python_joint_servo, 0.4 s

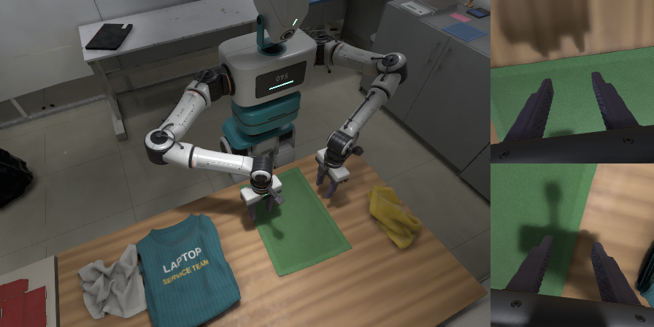R joints 92 52 -100 109 -92 82 56, 434 -233 921, 0 0 -100, 2 -100 0, 54. L joints 105 12 -117 90 106 -67 -21, 456 31 920, 0 0 -100, 100 -5 0, 54. Torso joints 398. Base. Camera 870 -481 1835, -57 26 -78, 44 90 -3
right.servo_j([1.598, 0.901, -1.743, 1.902, -1.603, 1.424, 0.984])
right.gripper.move(0.054)
left.servo_j([1.831, 0.206, -2.046, 1.574, 1.844, -1.166, -0.374])
left.gripper.move(0.054)
torso.move(0.398)
base.move(0.000, 0.000, 0.000)

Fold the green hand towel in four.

right.servo_j([1.579, 0.903, -1.756, 1.901, -1.624, 1.395, 0.693])
left.servo_j([1.822, 0.194, -2.073, 1.569, 1.840, -1.135, -0.377])
torso.move(0.397)
